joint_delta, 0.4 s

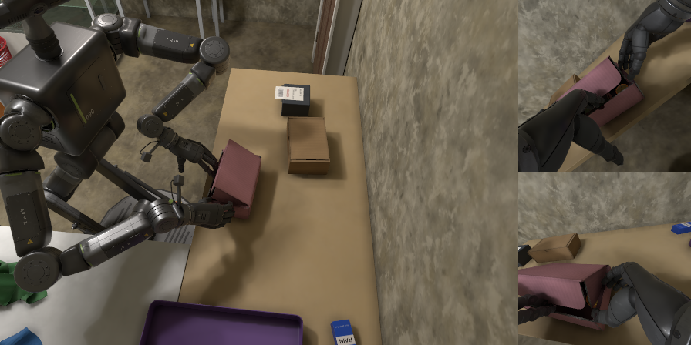R joints 35 47 -52 109 53 -39 64, 463 -82 86, -6 72 -70, 100 4 -5, 50, tips 16 14 124, 21 80 126, 5 79 125, -13 80 122, -27 82 109. L joints 84 14 -113 126 32 -100 124, 350 11 85, 13 1 -99, -99 -10 -13, 96, tips 15 12 123, 21 -106 124, 4 -105 126, -12 -107 121, -28 -103 103. Torso joints 321. Base. Camera 743 -601 1053, -16 56 -81, 96 29 1

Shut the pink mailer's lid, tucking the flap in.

R495498492492495506486497t479502497i499501500m501498500r500500500l500501500 L521501477470448508492499t500500500i500499500m500495499r500501500l500499499 B500500500
